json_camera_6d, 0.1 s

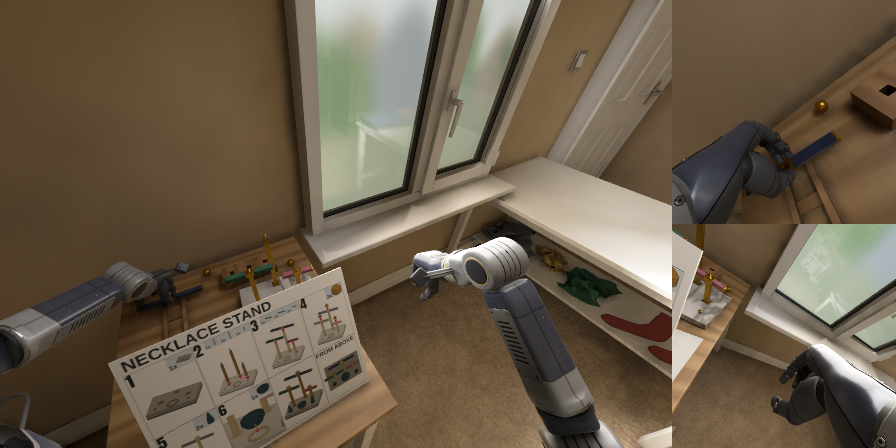R 200 153 607, 0 78 63, -23 -62 75, 11, tips 15 29 124, 15 65 125, 6 43 74, -10 40 66, -22 39 60. L -493 216 764, 0 77 63, 48 56 -68, 11, tips 15 -34 124, 23 -59 125, 5 -60 125, -10 -41 58, -22 -41 53. Base. Head 4 39. Camera 1433, 0 -77 -64
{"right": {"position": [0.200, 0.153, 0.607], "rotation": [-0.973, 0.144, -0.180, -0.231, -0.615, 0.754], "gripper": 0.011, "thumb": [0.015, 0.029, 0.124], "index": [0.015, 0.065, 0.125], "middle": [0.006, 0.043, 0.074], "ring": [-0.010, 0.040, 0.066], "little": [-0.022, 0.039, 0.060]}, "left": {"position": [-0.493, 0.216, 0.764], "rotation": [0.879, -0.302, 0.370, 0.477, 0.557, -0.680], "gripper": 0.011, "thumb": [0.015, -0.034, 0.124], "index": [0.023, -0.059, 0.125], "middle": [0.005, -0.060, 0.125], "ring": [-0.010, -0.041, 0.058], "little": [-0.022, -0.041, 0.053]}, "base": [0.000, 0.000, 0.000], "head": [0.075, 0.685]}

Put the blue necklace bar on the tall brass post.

{"right": {"position": [0.200, 0.153, 0.606], "rotation": [-0.973, 0.144, -0.180, -0.231, -0.615, 0.754], "gripper": 0.011, "thumb": [0.015, 0.029, 0.124], "index": [0.016, 0.065, 0.125], "middle": [0.006, 0.043, 0.074], "ring": [-0.010, 0.040, 0.066], "little": [-0.021, 0.039, 0.059]}, "left": {"position": [-0.477, 0.183, 0.741], "rotation": [0.881, -0.300, 0.366, 0.473, 0.557, -0.683], "gripper": 0.000, "thumb": [0.017, -0.052, 0.117], "index": [0.022, -0.049, 0.122], "middle": [0.006, -0.051, 0.121], "ring": [-0.010, -0.042, 0.057], "little": [-0.021, -0.041, 0.052]}, "base": [0.000, 0.000, 0.000], "head": [0.075, 0.685]}
